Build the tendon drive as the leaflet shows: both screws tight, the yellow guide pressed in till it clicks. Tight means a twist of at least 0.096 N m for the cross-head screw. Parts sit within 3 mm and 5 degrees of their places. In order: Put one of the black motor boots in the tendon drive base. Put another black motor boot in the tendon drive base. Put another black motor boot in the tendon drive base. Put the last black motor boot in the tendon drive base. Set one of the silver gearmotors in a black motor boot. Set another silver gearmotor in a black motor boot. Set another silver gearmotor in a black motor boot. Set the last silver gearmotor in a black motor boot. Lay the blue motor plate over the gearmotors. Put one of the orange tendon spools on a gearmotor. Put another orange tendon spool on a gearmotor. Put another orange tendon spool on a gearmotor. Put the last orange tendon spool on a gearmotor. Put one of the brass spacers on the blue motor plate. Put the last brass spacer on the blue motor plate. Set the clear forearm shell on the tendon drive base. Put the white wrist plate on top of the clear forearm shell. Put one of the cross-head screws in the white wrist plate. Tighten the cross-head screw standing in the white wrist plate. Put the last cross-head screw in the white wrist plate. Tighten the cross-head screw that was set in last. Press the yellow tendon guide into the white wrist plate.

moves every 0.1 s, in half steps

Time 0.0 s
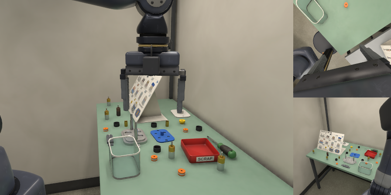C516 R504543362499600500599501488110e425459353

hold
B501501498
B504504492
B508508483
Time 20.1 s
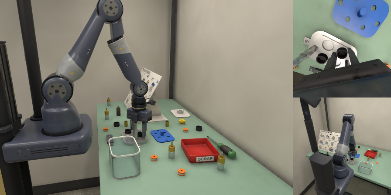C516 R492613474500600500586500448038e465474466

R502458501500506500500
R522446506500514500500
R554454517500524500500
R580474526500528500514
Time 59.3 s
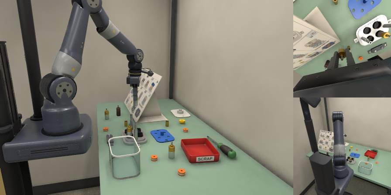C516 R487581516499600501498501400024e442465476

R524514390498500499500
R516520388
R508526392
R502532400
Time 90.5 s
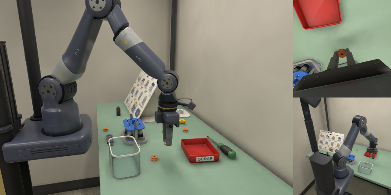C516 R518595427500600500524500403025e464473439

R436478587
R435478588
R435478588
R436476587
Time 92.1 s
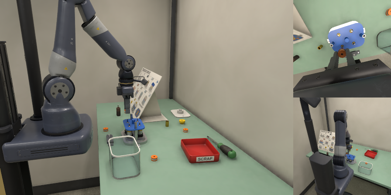C516 R478586483499600500524500403025e433460460

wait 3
R501500498
hold
hold
R499500498
hold
hold
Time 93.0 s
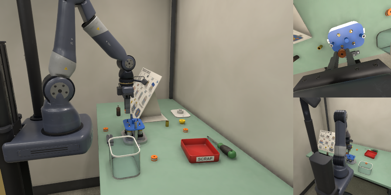C516 R478586483499600500524500403025e434460460

R499522498
R499542498
R500542500
R500532500
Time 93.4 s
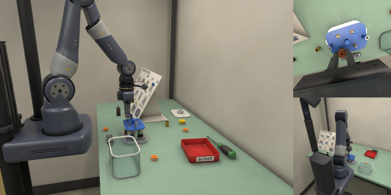C516 R478593483499600500524500403025e440462463

R500522500
R499518498
R499518498
R499516498
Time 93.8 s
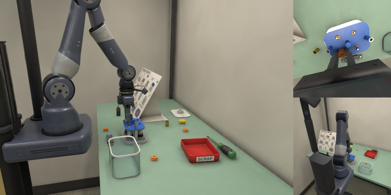C516 R478598483499600500524500403025e444464465

R499510498
hold
hold
R500504500500500500510
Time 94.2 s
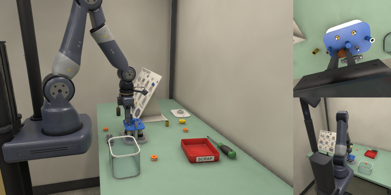C516 R478598483499600500524500403025e445464466

R499504498500500500507
hold
hold
R499484498
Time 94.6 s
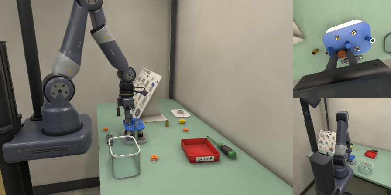C516 R478599483499600500524500403032e446464466

R501456498
R513444478
R529452447
R545470422500500500514
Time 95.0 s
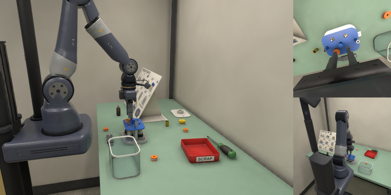C516 R482589476499600500524501403032e438461459

R550486410
R553496405
R554500407
R553502405
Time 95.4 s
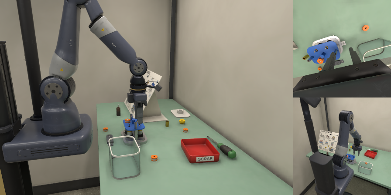C516 R494587456499600501524501403046e442461452

R551502406498502499500
R552510407
R550526410
R542548425
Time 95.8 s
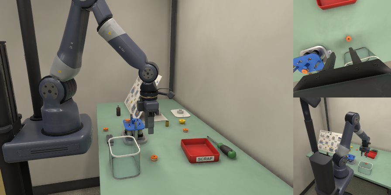C516 R504591437499600501523501403046e451465445

R533570444
R522576465
R508562485
R501538496
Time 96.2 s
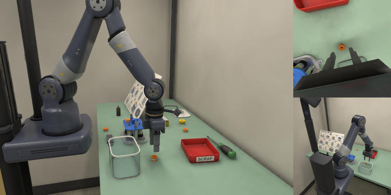C516 R508605431499600500524501403046e465473439

R499516498499500498500
hold
hold
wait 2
R499524502
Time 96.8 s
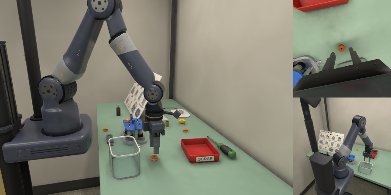C516 R508606431500600500524500403046e467474439

R499548504501500502500
R499550502
R500538500
R500522500
